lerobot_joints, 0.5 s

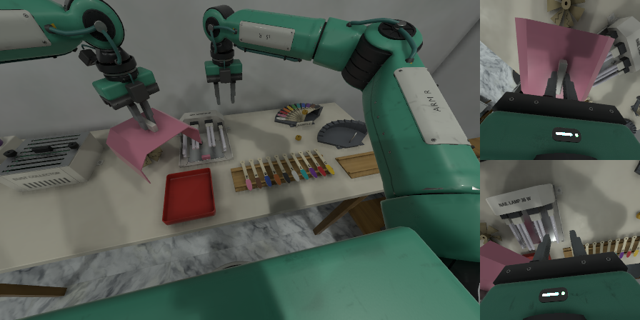R joints 109 19 -98 74 -73 93 -125, 670 -73 189, 0 0 -100, -1 -100 0, 40. L joints 125 37 -108 105 -63 88 -74, 534 158 220, 0 1 -100, 68 -73 -1, 13. Torso joints 493. Base. Head -12 49. Camera 132 -15 481, 64 -13 -75, -20 -98 0
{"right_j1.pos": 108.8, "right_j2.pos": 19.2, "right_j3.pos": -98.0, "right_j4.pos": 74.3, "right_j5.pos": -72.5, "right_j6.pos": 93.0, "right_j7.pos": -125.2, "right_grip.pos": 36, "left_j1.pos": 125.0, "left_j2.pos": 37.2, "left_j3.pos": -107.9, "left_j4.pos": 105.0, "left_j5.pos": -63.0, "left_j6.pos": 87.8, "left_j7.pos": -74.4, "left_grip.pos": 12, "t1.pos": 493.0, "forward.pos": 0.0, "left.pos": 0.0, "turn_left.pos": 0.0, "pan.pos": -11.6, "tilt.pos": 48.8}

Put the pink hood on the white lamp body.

{"right_j1.pos": 113.8, "right_j2.pos": 27.9, "right_j3.pos": -96.5, "right_j4.pos": 79.6, "right_j5.pos": -70.2, "right_j6.pos": 98.2, "right_j7.pos": -127.7, "right_grip.pos": 36, "left_j1.pos": 117.6, "left_j2.pos": 21.7, "left_j3.pos": -102.9, "left_j4.pos": 86.5, "left_j5.pos": -65.2, "left_j6.pos": 89.7, "left_j7.pos": -106.6, "left_grip.pos": 0, "t1.pos": 492.9, "forward.pos": -0.2, "left.pos": 0.0, "turn_left.pos": 0.0, "pan.pos": -11.4, "tilt.pos": 48.7}
